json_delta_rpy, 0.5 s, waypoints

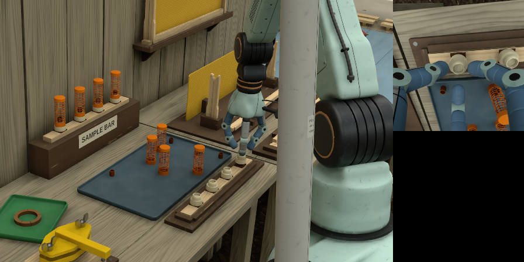R 381 -172 76, 0 0 -100, 26 97 0, 28, tips 0 -22 146, 19 11 147, -19 11 146. Base. Camera -594 898 776, 66 -62 -42, -66 -75 7

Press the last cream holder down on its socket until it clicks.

{"arm": {"position": {"x": 0.7, "y": -0.7, "z": -3.0}, "grip": 0.09, "thumb": {"thumb_x": 0.0, "thumb_y": 8.1, "thumb_z": 0.6}, "index": {"index_x": -8.3, "index_y": -4.4, "index_z": 0.1}, "middle": {"middle_x": 5.6, "middle_y": -2.8, "middle_z": 1.0}}, "base": {"forward": -0.1, "left": 0.1, "turn_left": 0.0}}
